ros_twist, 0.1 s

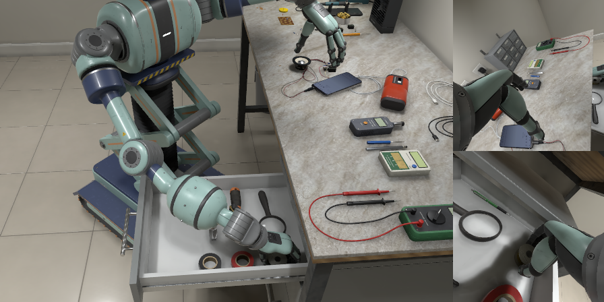R 716 -195 22, 5 6 -100, 67 74 8, 48, tips 15 15 125, 21 78 126, 4 77 125, -12 78 121. L 565 136 458, 0 0 -100, -100 0 0, 96, tips 15 12 123, 21 -106 124, 4 -106 125, -13 -107 122. Camera 1011 -786 975, -48 58 -66, 76 64 2

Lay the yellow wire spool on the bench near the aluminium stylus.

right_twist: {linear: {x: 0.000, y: 0.000, z: 0.000}, angular: {x: 0.00, y: 0.00, z: 0.00}}
right_gripper: {position: 0.040}
right_thumb: {thumb_x: 0.000, thumb_y: 0.011, thumb_z: 0.000}
right_index: {index_x: 0.000, index_y: -0.021, index_z: 0.000}
right_middle: {middle_x: 0.000, middle_y: -0.016, middle_z: 0.000}
right_ring: {ring_x: 0.000, ring_y: -0.016, ring_z: 0.000}
left_twist: {linear: {x: 0.000, y: 0.000, z: 0.000}, angular: {x: 0.00, y: 0.00, z: 0.00}}
left_gripper: {position: 0.096}
left_thumb: {thumb_x: 0.000, thumb_y: 0.000, thumb_z: 0.000}
left_index: {index_x: 0.000, index_y: 0.000, index_z: 0.000}
left_middle: {middle_x: 0.000, middle_y: 0.000, middle_z: 0.000}
left_ring: {ring_x: 0.000, ring_y: 0.000, ring_z: 0.000}
